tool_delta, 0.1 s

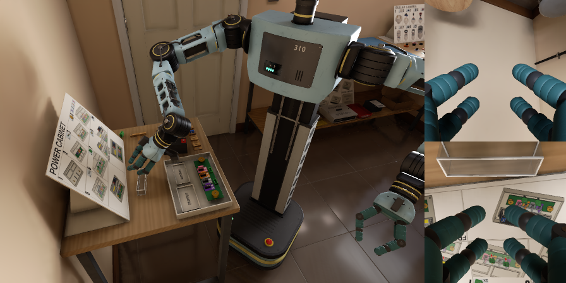R -248 635 627, -68 73 -9, 13 0 -99, 16, tips 18 -16 131, 19 16 131, -19 16 131, -19 -16 131. L 395 582 326, -56 64 -53, 68 0 -73, 30, tips 19 23 131, 19 -23 131, -19 -24 131, -19 23 131. Base. Camera 733, 1 64 77, 100 -2 0

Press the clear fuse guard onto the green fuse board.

R506498509500500500524t500485500i500516500m500516500r500484500 L500500500500500500499t500500500i500500500m500500500r500500500 B500500500
